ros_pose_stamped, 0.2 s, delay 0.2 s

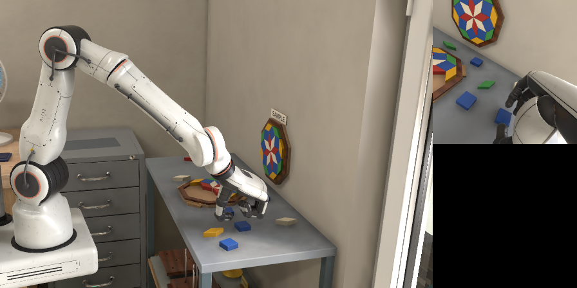R 560 -186 28, 1 21 -98, 100 -2 1, 23, tips 24 35 154, 24 98 157, 9 62 106, -14 57 94, -30 56 85. Base. Camera -21 -1311 618, 39 87 -28, 92 -40 3
pose: {position: {x: 0.5603, y: -0.1863, z: 0.0281}, orientation: {x: -0.711, y: -0.696, z: -0.078, w: 0.072}}
gripper: {position: 0.0231}
thumb: {thumb_x: 0.0236, thumb_y: 0.0354, thumb_z: 0.1545}
index: {index_x: 0.0238, index_y: 0.0976, index_z: 0.1567}
middle: {middle_x: 0.0092, middle_y: 0.0619, middle_z: 0.1055}
ring: {ring_x: -0.0137, ring_y: 0.0569, ring_z: 0.0935}
little: {little_x: -0.0305, little_y: 0.0557, little_z: 0.0846}
base: {forward: 0.0000, left: 0.0000, turn_left: 0.000}

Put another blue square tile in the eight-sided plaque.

pose: {position: {x: 0.5719, y: -0.1895, z: 0.0085}, orientation: {x: -0.713, y: -0.692, z: -0.078, w: 0.073}}
gripper: {position: 0.0165}
thumb: {thumb_x: 0.0241, thumb_y: 0.0414, thumb_z: 0.1545}
index: {index_x: 0.0243, index_y: 0.0916, index_z: 0.1567}
middle: {middle_x: 0.0092, middle_y: 0.0619, middle_z: 0.1057}
ring: {ring_x: -0.0138, ring_y: 0.0569, ring_z: 0.0930}
little: {little_x: -0.0303, little_y: 0.0558, little_z: 0.0844}
base: {forward: 0.0000, left: -0.0001, turn_left: 0.000}
